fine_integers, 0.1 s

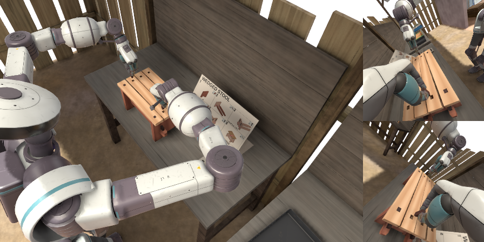R 619 160 267, 23 3 -97, 7 100 4, 0, tips 22 43 153, 25 70 155, 9 56 78. L 616 458 268, 0 -2 -100, -11 99 -3, 0, tips 22 -45 153, 24 -72 155, 9 -56 79. Base. Camera 123 -634 1323, 37 48 -79, 79 -62 0
61872,16048,26662,1169,29113,530,0,2195,4315,15277,2495,6959,15504,886,5607,7812,61603,45772,26823,-1693,31353,-392,0,2177,-4541,15303,2434,-7185,15490,887,-5589,7865,0,0,0

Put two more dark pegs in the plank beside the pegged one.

61843,16005,26251,1170,29114,528,0,2524,5824,14833,2732,5370,14923,888,5608,7800,61643,45741,26474,-1697,31356,-388,14,2414,-6150,14788,2683,-5601,14947,887,-5601,7871,0,6,1
